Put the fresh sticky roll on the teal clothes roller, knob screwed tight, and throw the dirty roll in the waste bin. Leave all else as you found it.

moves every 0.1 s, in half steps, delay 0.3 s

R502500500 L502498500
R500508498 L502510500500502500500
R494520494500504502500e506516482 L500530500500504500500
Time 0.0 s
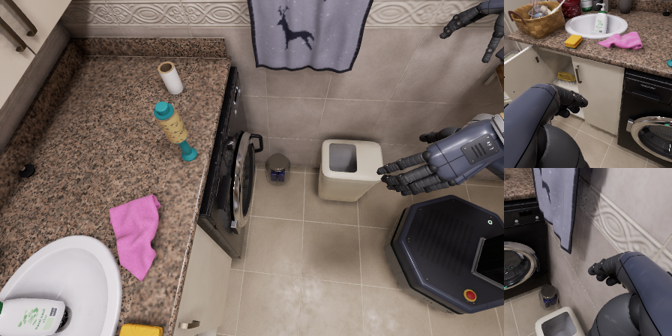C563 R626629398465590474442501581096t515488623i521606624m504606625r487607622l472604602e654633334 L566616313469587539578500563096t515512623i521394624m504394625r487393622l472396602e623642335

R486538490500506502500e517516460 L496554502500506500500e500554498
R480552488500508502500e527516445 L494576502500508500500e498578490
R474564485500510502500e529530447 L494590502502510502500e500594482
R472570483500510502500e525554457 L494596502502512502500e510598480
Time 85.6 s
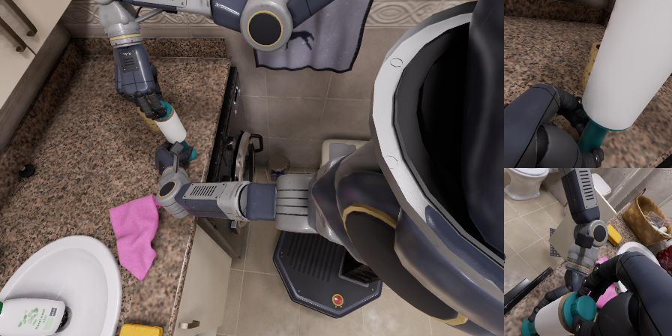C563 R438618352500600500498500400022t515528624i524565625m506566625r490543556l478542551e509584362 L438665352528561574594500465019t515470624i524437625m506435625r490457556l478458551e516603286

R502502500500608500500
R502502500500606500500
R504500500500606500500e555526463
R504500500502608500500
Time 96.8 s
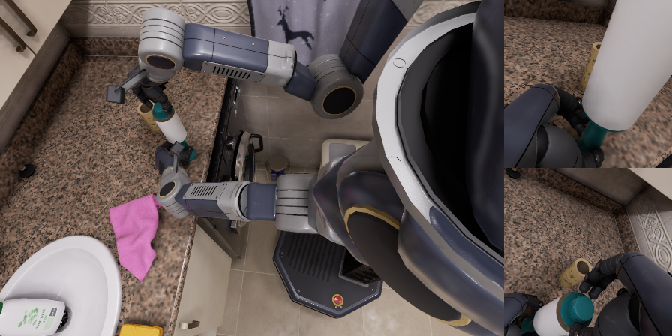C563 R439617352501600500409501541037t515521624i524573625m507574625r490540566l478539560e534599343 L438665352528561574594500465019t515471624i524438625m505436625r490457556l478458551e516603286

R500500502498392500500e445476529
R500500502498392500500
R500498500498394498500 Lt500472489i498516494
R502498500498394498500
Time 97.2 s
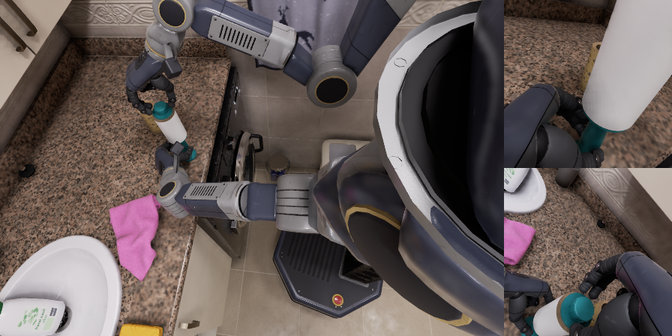C563 R439617352500600501407500462037t515521624i524573625m507574625r490540566l478539560e528598351 L438665352528561574594500465019t515471624i524438625m505436625r490457556l478458551e516603286

R502498502498392500500
R502498502498394500500
R502496502500404500500
R504496502500442500500
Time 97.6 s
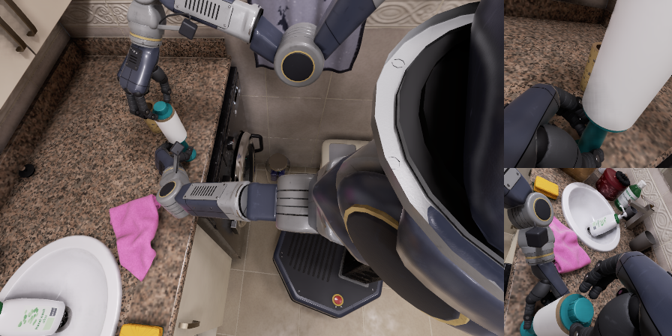C563 R438618352500600500464500407037t515521624i524573625m507574625r490540566l478539560e512587360 L438665352528561574594500465019t515471624i525438625m505436625r490457556l478458551e516603286

R504498502
R502500500500498500500
hold
R502498500
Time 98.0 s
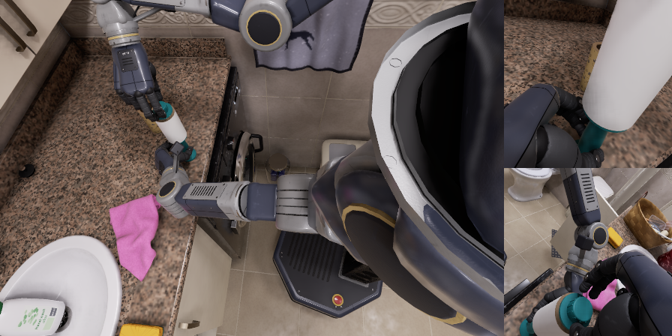C563 R438617352500600500519500402037t515521624i524573625m507574625r490540566l478539560e503576364 L438665352528561574594500465019t515471624i525438625m506436625r490457556l478458551e516603286

hold
Rt500504500i500496500m500495500
R502502500t500511500i500488500m500488500
R502504500t500511500i500488500m500488500
R502504500t500504499i499498499m500498499l501500499
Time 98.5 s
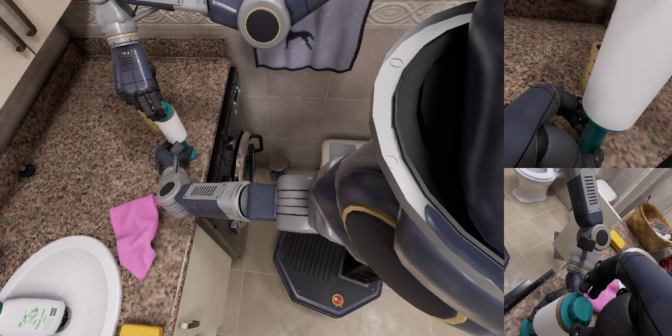C563 R438617352500600500519500402037t515521624i524573625m507573625r490540566l478539560e503576364 L438665352528561574594500465019t515471624i525438625m506436625r490457556l478458551e516603286

R502504500t501511497i499499498m499497497r500501498l501501498
Rt502518494i498495497m499494496r500500497l501500497
Rt502518495i499493498m499492497r500500497l501500497
Rt502517495i499491498m500491497r500500497l501500497
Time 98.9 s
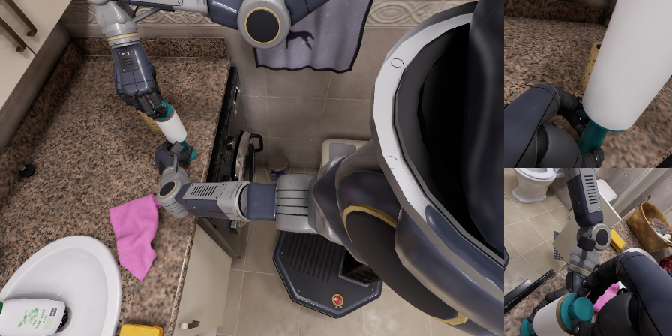C563 R438618352500600500519500402025t515526624i524566625m507566626r490540566l479539559e503575365 L438665352528561574594500465019t515471624i525438625m506436625r490457556l478458551e516603286

R502500500500506500500r500500497
R502502498500540500500r500500497l500500498
R502502498500578500500i499492498r500500497l500500498e551566469
R504502500500598500500
